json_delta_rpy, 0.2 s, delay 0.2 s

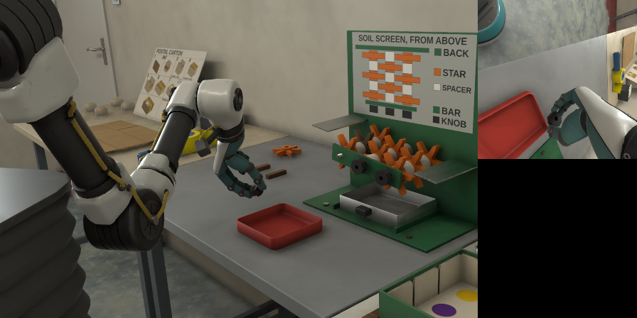R 519 -287 78, 29 -56 -77, 34 82 -47, 23, tips 16 26 124, 24 64 125, 6 64 125, -10 43 56, -22 42 51. Base. Camera -494 -660 480, 89 35 -30, 34 -94 -8

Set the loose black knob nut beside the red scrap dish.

{"arm": {"position": {"x": -3.5, "y": 20.1, "z": -11.3}, "rotation": {"roll": 11.2, "pitch": 4.4, "yaw": -5.1}, "grip": 0.08}}
